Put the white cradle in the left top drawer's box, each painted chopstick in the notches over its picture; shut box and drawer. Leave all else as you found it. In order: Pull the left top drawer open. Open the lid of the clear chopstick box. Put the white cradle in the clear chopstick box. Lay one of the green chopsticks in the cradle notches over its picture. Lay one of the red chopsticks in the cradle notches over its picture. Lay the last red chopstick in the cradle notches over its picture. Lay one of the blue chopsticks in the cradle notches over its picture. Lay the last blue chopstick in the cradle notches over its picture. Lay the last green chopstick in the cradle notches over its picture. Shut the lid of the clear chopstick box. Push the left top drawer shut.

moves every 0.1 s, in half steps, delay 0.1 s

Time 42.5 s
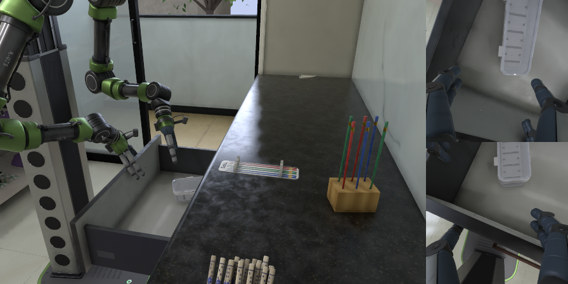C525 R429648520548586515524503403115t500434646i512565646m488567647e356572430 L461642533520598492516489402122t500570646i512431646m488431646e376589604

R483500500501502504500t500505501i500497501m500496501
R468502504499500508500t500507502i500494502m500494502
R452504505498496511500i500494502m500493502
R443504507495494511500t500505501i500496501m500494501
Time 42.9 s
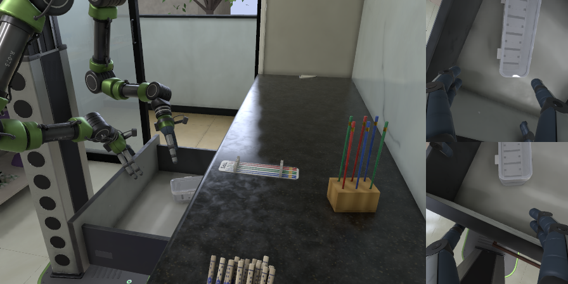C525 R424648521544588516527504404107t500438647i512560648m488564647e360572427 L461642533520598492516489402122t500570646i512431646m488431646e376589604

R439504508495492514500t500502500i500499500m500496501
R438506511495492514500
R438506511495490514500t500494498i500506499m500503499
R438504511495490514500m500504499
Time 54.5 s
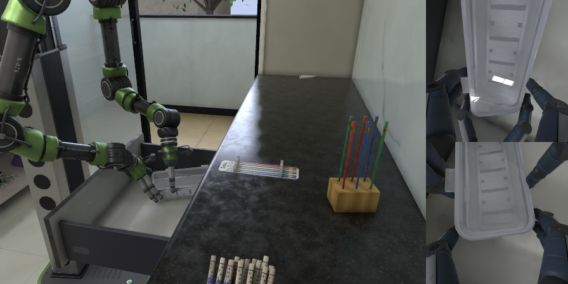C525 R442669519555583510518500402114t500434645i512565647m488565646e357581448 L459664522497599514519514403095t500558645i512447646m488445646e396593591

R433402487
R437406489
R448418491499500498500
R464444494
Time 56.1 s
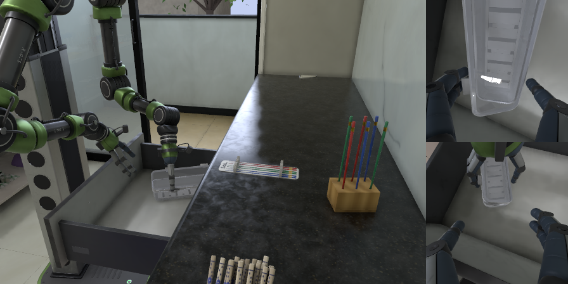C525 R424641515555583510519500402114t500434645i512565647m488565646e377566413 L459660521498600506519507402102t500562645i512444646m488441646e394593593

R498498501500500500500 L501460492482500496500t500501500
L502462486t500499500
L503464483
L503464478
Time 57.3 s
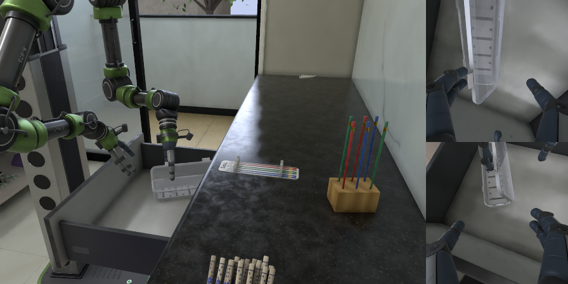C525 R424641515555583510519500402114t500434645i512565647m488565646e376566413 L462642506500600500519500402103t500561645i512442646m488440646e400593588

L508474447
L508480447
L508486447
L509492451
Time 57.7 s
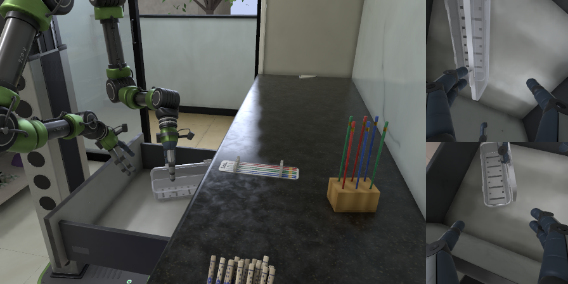C525 R424641515555583510519500402114t500434645i512565647m488565646e376566413 L463639498500600500519500402103t500561645i512442646m488440646e405593582

L507496455i500498500
L506498464m500501500
L504496475
L501488492t500499500
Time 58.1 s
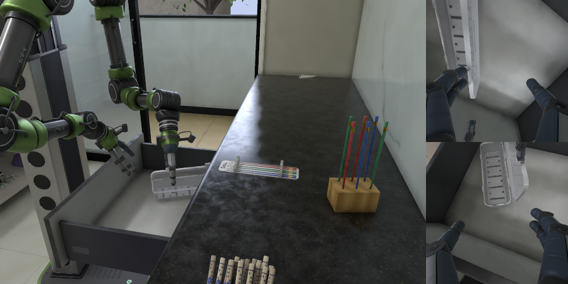C525 R424641515555583510519500402114t500434645i512565647m488565646e376566413 L464639491500600500519501402103t500561645i512441646m488440646e408592577

L498474507
L496464518
L495462521
L497472517
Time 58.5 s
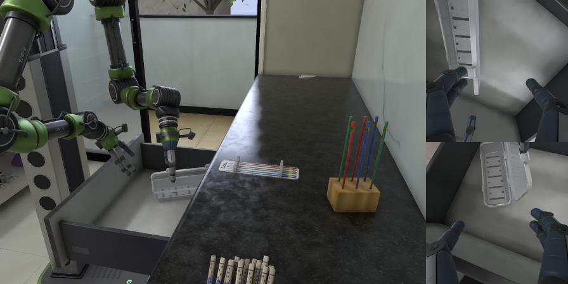C525 R424641515555583510519500402114t500434645i512565647m488565646e376566413 L464634493500600500519500402102t500560645i512441646m488440646e408592577

hold
hold
hold
hold
B502497495
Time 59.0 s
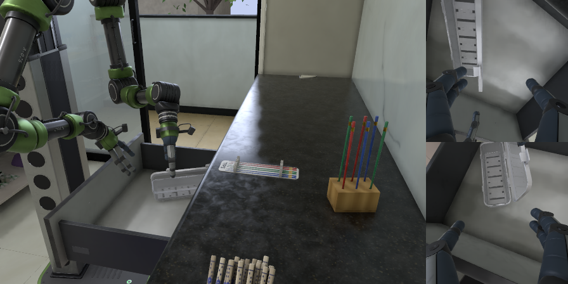C525 R424641515555583510519500402114t500434645i512565647m488565646e376566413 L464633494500600500519500402102t500560645i512441646m488440646e408592578

B506491480
B512483462
R500500497 B516478451
B517478452
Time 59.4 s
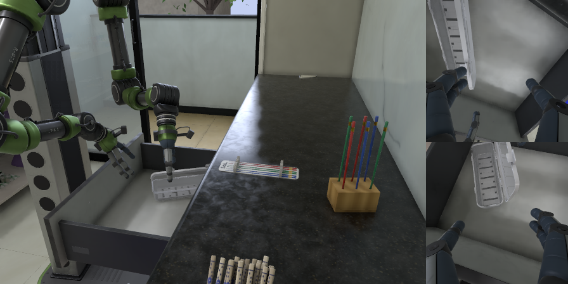C525 R425641505556583505510500400114t500434645i512565647m488565646e369566408 L463632481500600500510500400102t500560645i512441646m488440646e415592569

B513483464
B506492482
hold
hold
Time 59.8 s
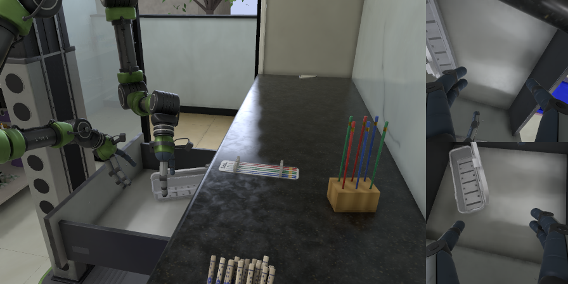C525 R427641496556583502503500400114t500434645i512565647m488565646e364567404 L463633469500600501503501400102t500560645i512441646m488440646e420592561

hold
hold
hold
L500500497
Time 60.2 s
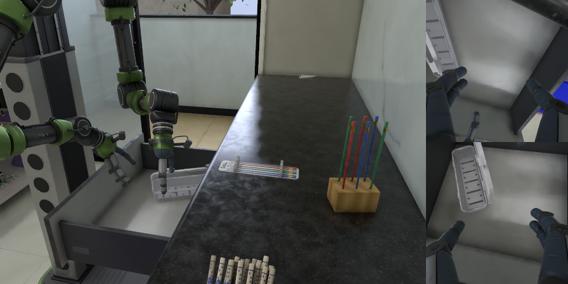C525 R426641497556583502503500400114t500434645i512565647m488565646e364566404 L463633470500600500503500400102t500560645i512441646m488440646e420592562

hold
R499498504
hold
hold
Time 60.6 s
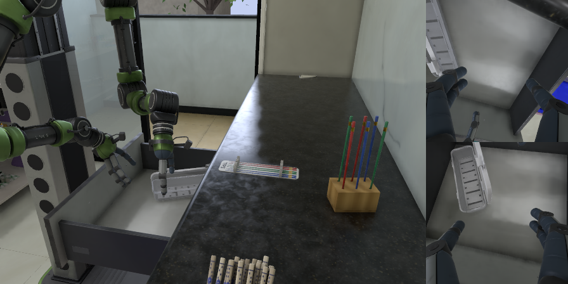C525 R426641497556583502503500400114t500434645i512565647m488565646e364566404 L463633470500600500503500400102t500560645i512441646m488440646e420592561

hold
hold
Rt500509500i500493499m500491500 L508496503500512494500t500490501i500510501m500510501
Rt500513500i500489499m500487500 L518492504501524487500t500486501i500513501m500514501
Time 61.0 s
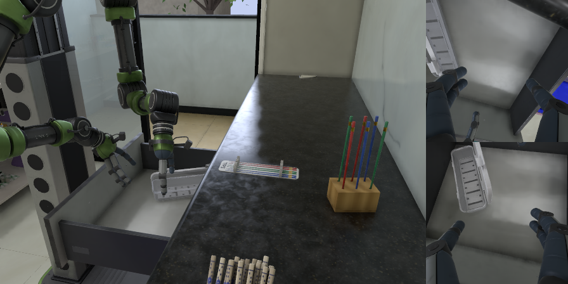C525 R426641497556583502503500400110t500436645i512563647m488563646e364566404 L463633470500600500502500400098t500558645i512443646m488443646e420592561

Rt500512500i500489500m500487500 L535486504503544477500t500487500i500513500m500513500
R501498501500502500500t500512500i500488500m500487500 L548480503504560467500t500489500i500511500m500512500
R511488494500512503500t500512500i500487500m500487500 L561472495504578459500t500489500i500511500m500512500
R527476484499526507500t500512500i500488500m500487500 L566464487501590453500t500488500i500512500m500512500
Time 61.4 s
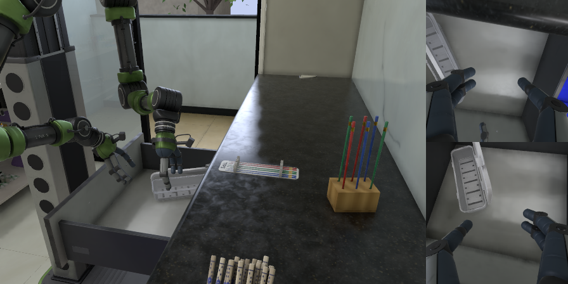C525 R427640496555583500500500400074t500454645i512546646m488544646e363566404 L472629470519598499467506406063t500540646i512460647m488461647e422592559

R547458464497546517500t500512500i500488500m500488500 L569458478500596452500t500488500i500512500m500512500
R563446447496562524500t500512500i500488500m500488500 L565456474498598451500t500488500i500512500m500512500
R569448433492564531500t500512500i500488500m500488500 L556458474498588456500t500488500i500512500m500512500
R568462426487554535500t500512500i500488500m500488500 L544464476498576462500t500497500i500502500m500502500
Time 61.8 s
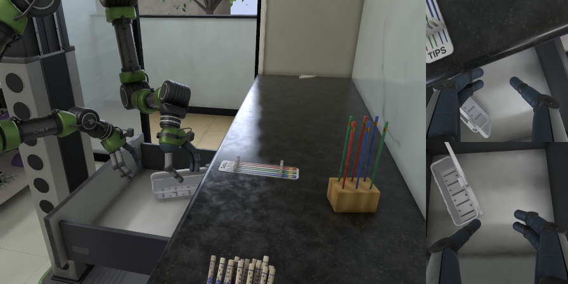C525 R437633487541590482469495405045t500468645i512532647m488530646e346570421 L483623465540590482427519434034t500526646i512474647m488475647e426591556

R563474422486546537500t500512500i500488500m500488500 L538470476498566467500t500490497i500508498m500507498
R562480412486538540500t500512500i500488500m500489500 L537472477500564469500t500496500i500506500m500505500
R560486399487530541500t500505500i500490500m500495500 L537470477501566467500t500491497i500507498m500507498
R562490387489524542500t500505500i500495500m500495500 L539468477504572465500t500500501i500501501m500500501
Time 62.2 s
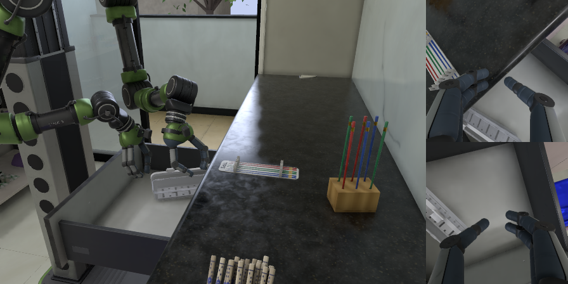C525 R446630472515594469453480414022t500480646i512519647m488519647e345581450 L489618461546582466413534465021t500519644i512480646m488480646e429590553

R562492370493520535500t500502500i500499500m500499500 L544466479507580459500t500496499i500503499m500503499
R562490350499520524500t500507498i500497499m500495499 L551466480511590455500t500503502i500499501m500499501
R556488333506522506500t500502500i500499500m500499500 L561468487518596450500t500498500i500502500m500502500
R547488324507524487500t500499500i500499500 L569470493525598449500t500503501i500500501m500500501
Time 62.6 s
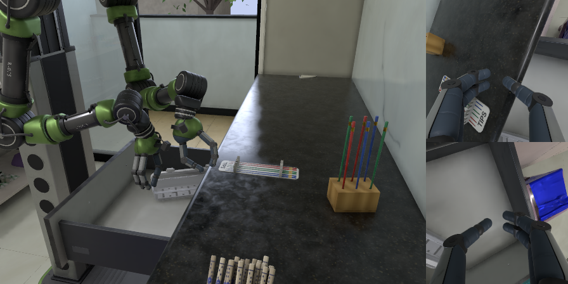C525 R455629452500595469448473419015t500485645i512517646m488516646e362589469 L497613458545574450416554505022t500519645i512480646m488480646e434588548

R536486322506524469500t500498501 L576472502529596448500
R526484320501522456500i500499500 L585472508534596446500i500499500
R513478319496518451500 L589474512534596446500
R505474319490512451500 L589474512534596446500
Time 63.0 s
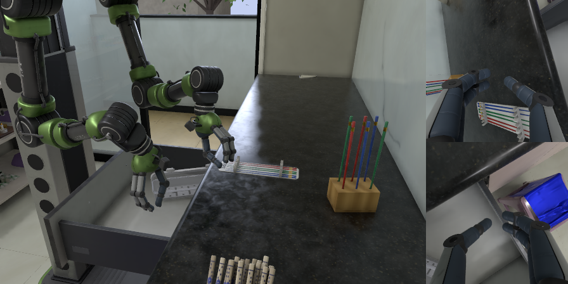C525 R461626419519594471433490426017t500482646i512517646m488516646e374591477 L512608458535571439458570558024t500521645i512480646m488480647e442584542

R494470327487502453500 L583476512534598449500
R487468337484492459500 L575478512534598449500
R481468366484486468500 L568484514535600453500
R480470395486484477500 L559490514535602456500
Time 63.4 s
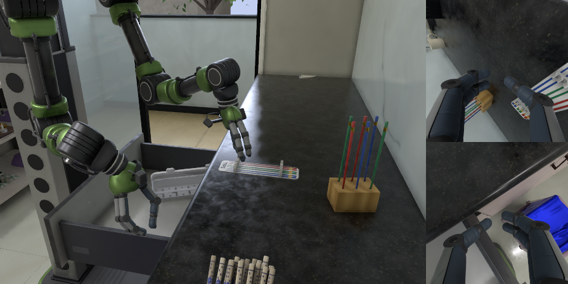C525 R460621396538586466434499424017t500483646i512516646m488516646e384593474 L523605459523574437509563577024t500521645i512480646m488480647e450579538

R484478434489488486500 L555496518539602460500
L551500522542602463500
R496494490497498497500 L551506528548600466500
L551510531551598469500
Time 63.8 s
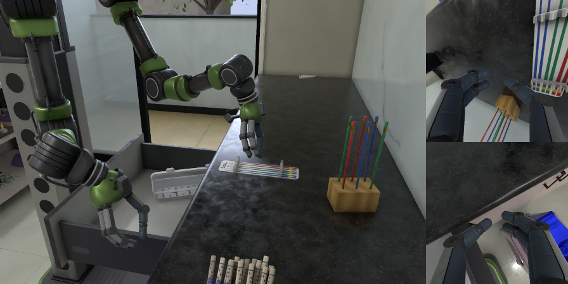C525 R459619387545582465439500421017t500483646i512516646m488516646e387593469 L532606462505585447563538568024t500521645i512480646m488480647e456575535

L552512532554596471500
L551516534559594474500
L552514535564592478500
L555512535568590480500
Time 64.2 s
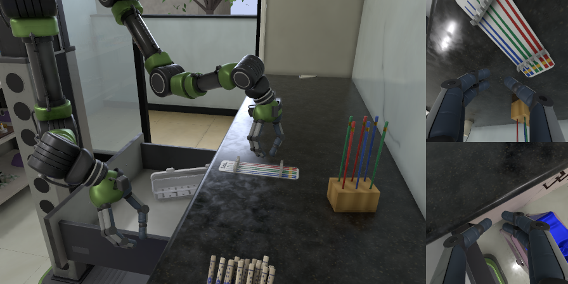C525 R459619387545582464439500421017t500483646i512516646m488516646e387593469 L541609468497597477594510532024t500521645i512480646m488480647e461570531

L554508534566584484500
L548504528562576488500
L540500522552560493500
L530496518541546496500
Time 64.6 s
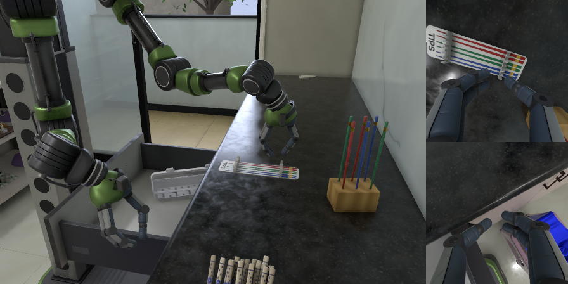C525 R459619387545582464438500421017t500483646i512516646m488516646e387593469 L549610473502599513599500489024t500521645i512480646m488480647e466562526

L518496513525528497500
hold
L501498504504506499500
hold
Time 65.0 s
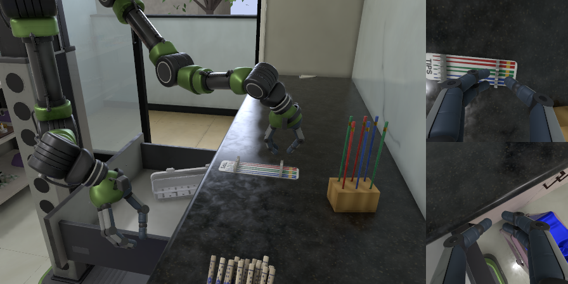C525 R459619387545582464438500421017t500483646i512516646m488516646e387593469 L552610475505597524597500477024t500521645i512480646m488480647e468560524

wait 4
L499498504
R500496503
hold
hold
hold
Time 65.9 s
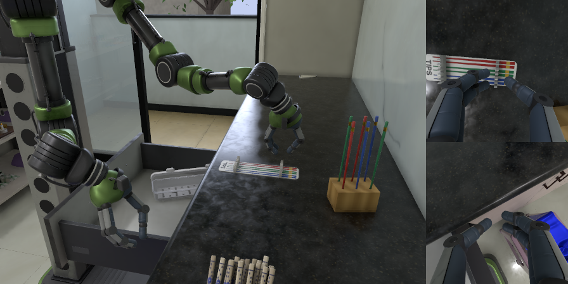C525 R459619387545582464438500421017t500483646i512516646m488516646e387593469 L552610475505597524597500477024t500521645i512480646m488480647e467560524

L499518501
L499538501500498500500
L499558501
L500566500
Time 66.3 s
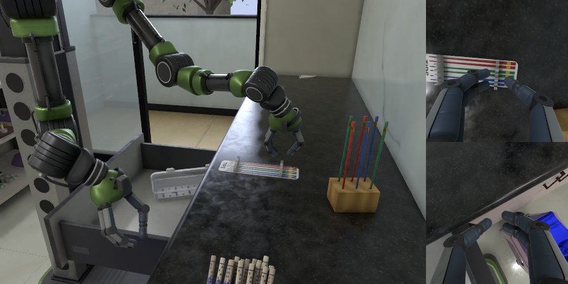C525 R459619387545582464438500421017t500483646i512516646m488516646e387593469 L552616475505597524597501477024t500521645i512480646m488480647e468560524

L499564501
L500556503
L497536503
hold
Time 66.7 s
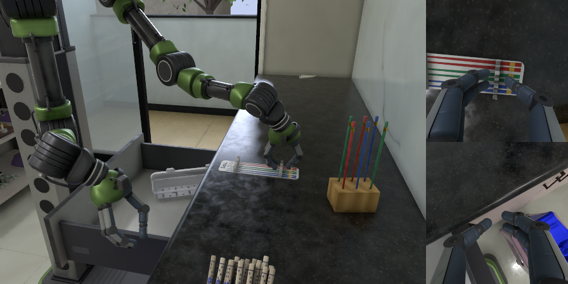C525 R459619387545582464438500421017t500483646i512516646m488516646e387593469 L552624475505597524597501477024t500521645i512480646m488480647e468559523

hold
hold
L500502503
Lm500499500
hold
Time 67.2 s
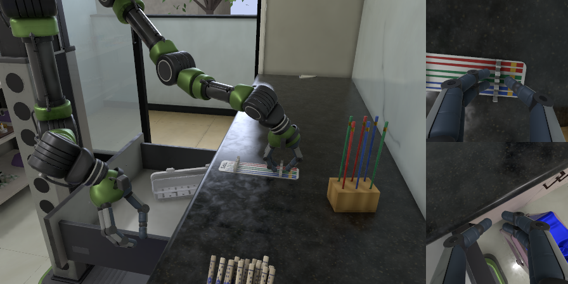C525 R459619387545582464438500421017t500483646i512516646m488516646e387593469 L552625475505597524597500477024t500521645i512480646m488480646e468558523

hold
Lt500495500i500505500m500504500
hold
Lt500495500
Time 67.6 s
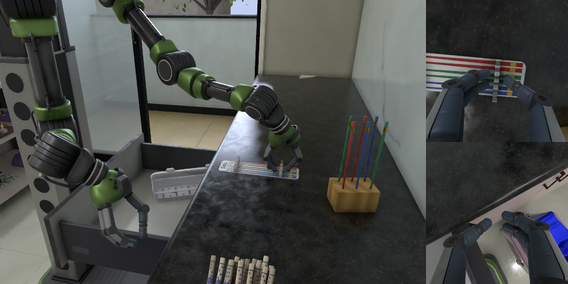C525 R459619387545582464438500421017t500483646i512516646m488516646e387593469 L552625475505597524597500477018t500518645i512483646m488482646e469558523

Lt500495500i500505500m500504500
Lt500495500i500505500
Lt500495500i500505500m500504501
Lt500495500i500505500
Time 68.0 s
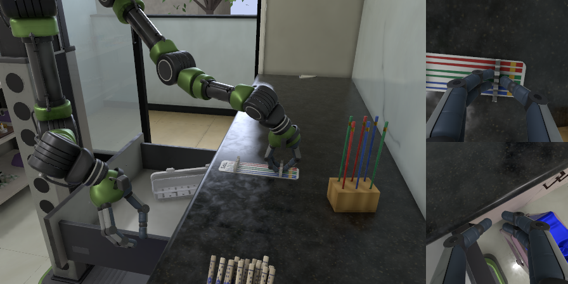C525 R459619387545582464438500421017t500483646i512516646m488516646e387593469 L552625475505597524597500477009t500512645i512488647m488485646e469558523

Lt500495500i500501500m500504500
Lt500501500m500505500
Lt500501499i500500499m500505500
Lm500502500
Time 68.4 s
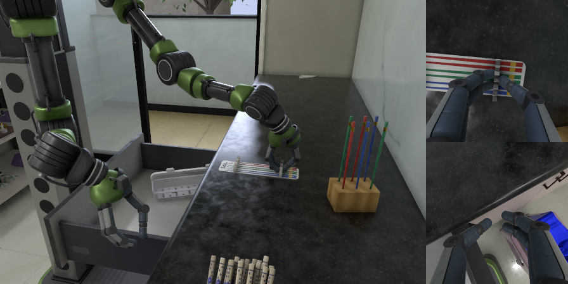C525 R459619387545582464438500421017t500483646i512516646m488516646e387593469 L552625475505597524597500477006t500512646i512488647m488489646e469558523

Lt500489496i500508497m500504498
Lt500480491i500514494m500510495
Lt500475487i500519492m500516493
Lm500516493
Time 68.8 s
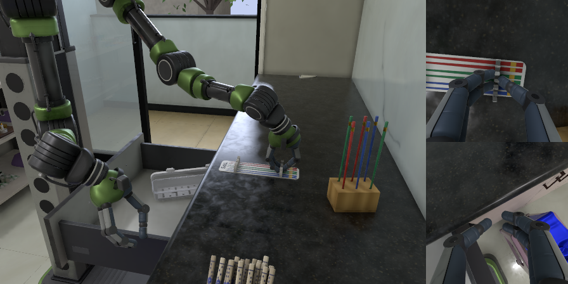C525 R459619387545582464438500421017t500483646i512516646m488516646e387593469 L552625475505597524597500477002t500509645i512490646m488489646e469558523

L496500504
hold
Li500519491
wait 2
L497482503
L497464503
L499440501t500480490i500517492m500514494
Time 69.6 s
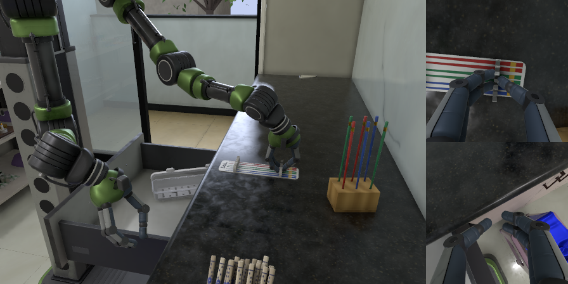C525 R459619387545582464438500421017t500483646i512516646m488516646e387593469 L552624475505597524597501477002t500508645i512490646m488489646e468559523

L499428501t500485493i500514494m500511495
L499426501m500512495
L499436501t500484492i500515493m500513494
L500456503t500482491i500518492m500515493
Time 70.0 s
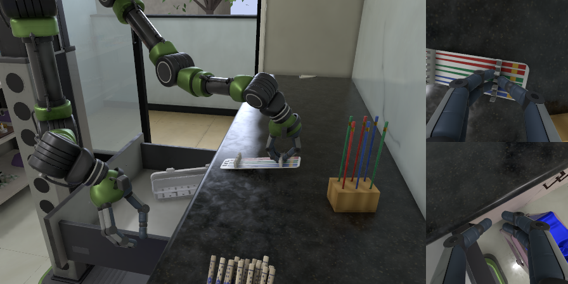C525 R459619387545582464438500421017t500483646i512516646m488516646e387593469 L552613475505597524597500477002t500508645i512489647m488488646e468560524

Lt500480489i500519490m500517492
Lt500479489i500520490m500518492
hold
Li500521489
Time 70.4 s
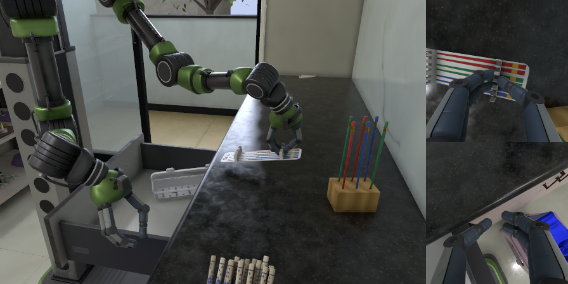C525 R459619387545582464438500421017t500483646i512516646m488516646e387593469 L552610475505597524597500477002t500508644i512489647m488488646e468560524

hold
B500503501
B499512505
B498526510
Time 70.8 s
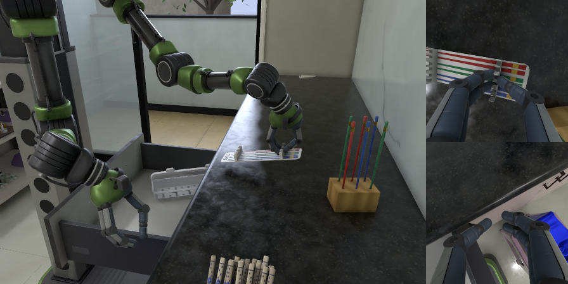C525 R459619388545582465439500421017t500483646i512516646m488516646e388593471 L552610476505597524597500478002t500508644i512489647m488488646e468560526

B497540514
Lt500481490m500519491 B496551518
B494559522
B494563524
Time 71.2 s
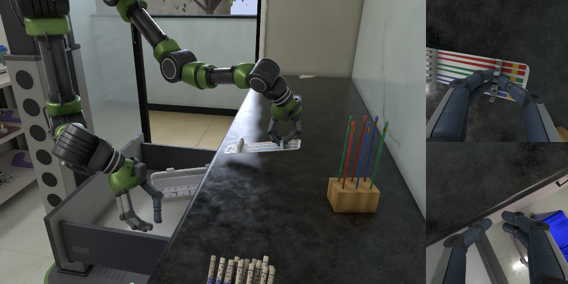C525 R468618409547582467442500418017t500483646i512516646m488516646e393593491 L557610501504597524598500482002t500508644i512489647m488488646e470560550

B494565524
B494563524
B494558522
B495550519
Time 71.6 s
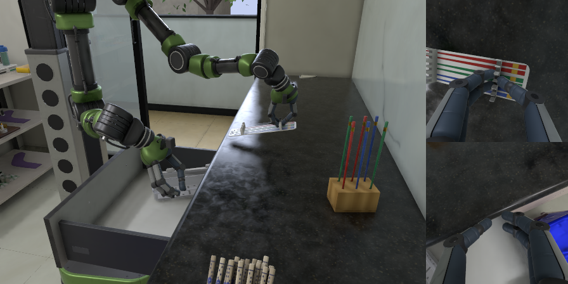C525 R479619442549582470448500415017t500483646i512516646m488516646e398593518 L561610540502597524599500489002t500508644i512489647m488488646e471560582

B497540515
B498528511
B499514506
hold
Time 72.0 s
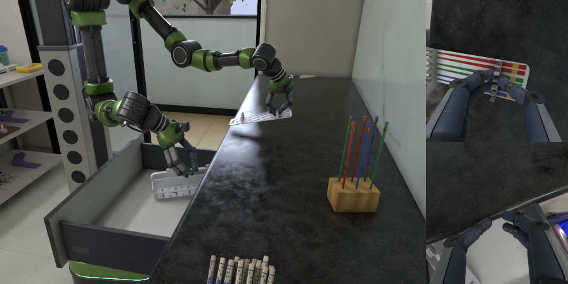C525 R484618462550582471452499413017t500483646i512516646m488516646e400593531 L562610563501597524600500493002t500508644i512489647m488488646e471560597

L497498492
hold
Lt500482491i500522488
hold
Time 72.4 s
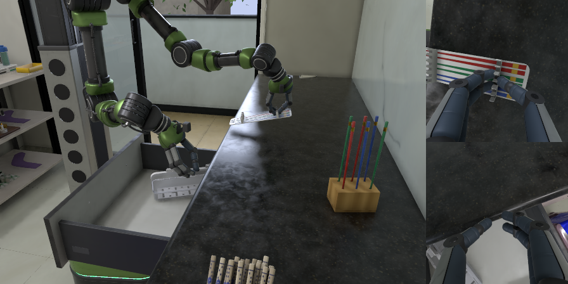C525 R484619460550582472452500413017t500483646i512516646m488516646e400593530 L562610561502597524600500493002t500508644i512489647m488488646e471560597

hold
hold
hold
L478494497495492504500
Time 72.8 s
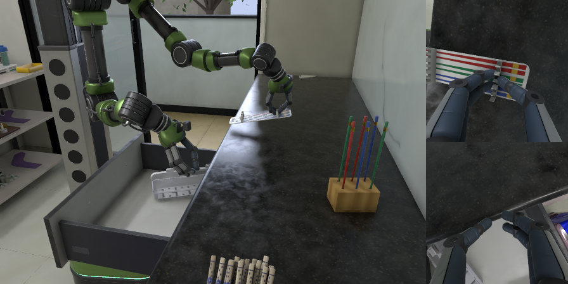C525 R484618461550582472452500412017t500483646i512516646m488516646e400593531 L562610562501597524600500493002t500508644i512489646m488489646e471560597

L455492496489482508500
L420488492482470516500
L392484488477462522500
L371480480474458532500
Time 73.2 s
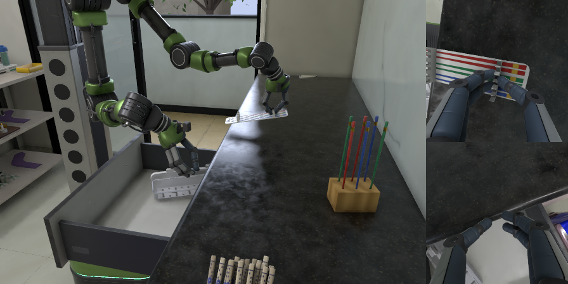C525 R484619461550582472452500413017t500483646i512516646m488516646e400593531 L554609561495598518600505503002t500508644i512489646m488489646e467564599

L361482476473460537500
L357488471474464549500
L359496470478470558500
L365506468478476568500
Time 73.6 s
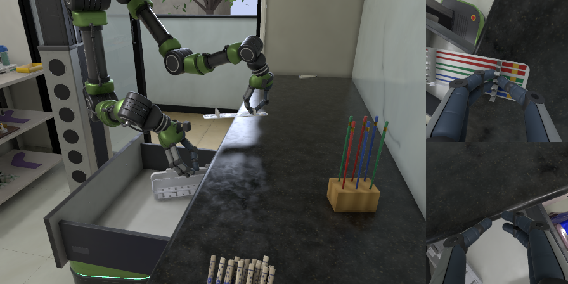C525 R484619461550582472452500413017t500483646i512516646m488516646e400593531 L532606556472596499594527522002t500508644i512489646m488489646e462570601

L375516468480482574500
L389526470478484578500t500482492m500520490
L398532473476484579500
L405536478474478576500
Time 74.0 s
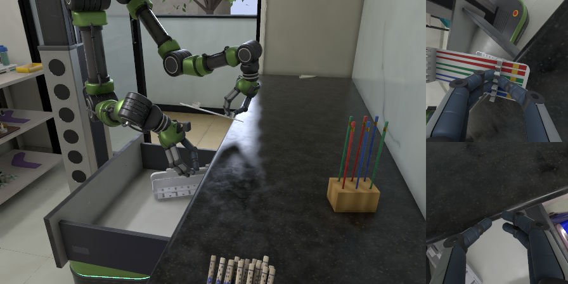C525 R484619461550582472452500412017t500483646i512516646m488516646e400593531 L509610550434573482568568526002t500509645i512490646m488489646e463570602

L407536481474470573500
L411538486478462568500
L411538491481456566500t500480490m500517491
L414536494487450564500
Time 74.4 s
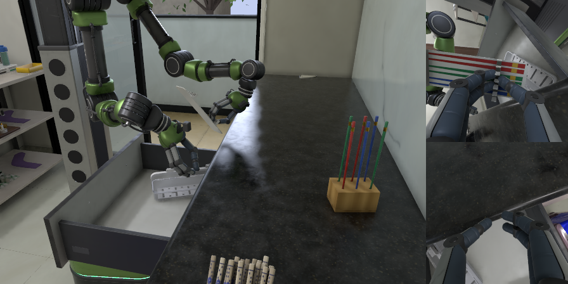C525 R484619461550582472452500412017t500483646i512516646m488516646e400593531 L494615546417540461532591525002t500509645i512491646m488490646e460574608

L416534497492446560500
L417530502500442557500
L418528503506442555500
L418524506513442555500t500485493i500516492m500513494
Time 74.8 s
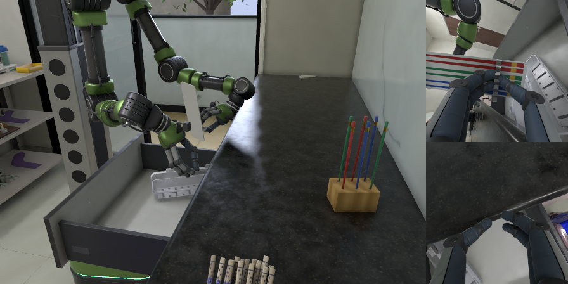C525 R484619461550582472452500412017t500483646i512516646m488516646e400593531 L481620545425513435492596527002t500509645i512491645m488490645e448583617

L419520508520444555500m500512494
L420516509526446553500t500483492i500518491m500514493
L421514511533448552500t500480490i500519490m500515492
L424514511538450552500t500479489i500520489m500516492
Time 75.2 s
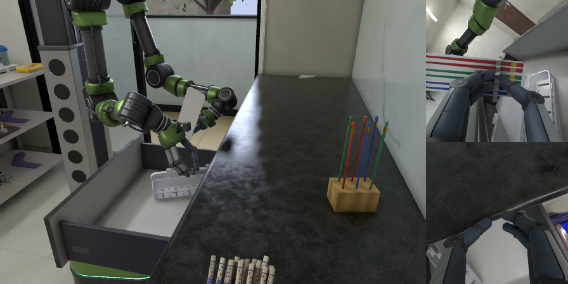C525 R484619461550582472452500412017t500483646i512516646m488516646e400593531 L468623545447504415456584531002t500510646i512491646m488491645e430591626

L427514512543454548500
L433514510547456547500
L440518507550458545500
L449522505554460543500
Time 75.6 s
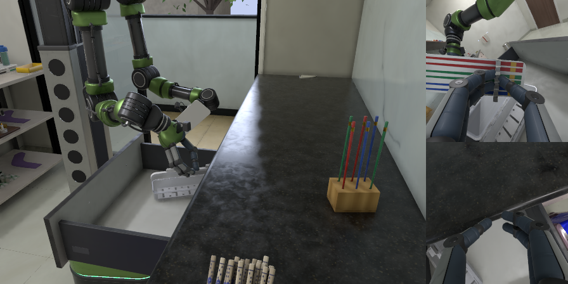C525 R484618461550582472452500413017t500483646i512516646m488516646e400593531 L458626546468516406427559534002t500510645i512491645m488491645e414593635

L458528501557462540500
L468534496560462538500
L478542491562464534500
L488548487562464531500
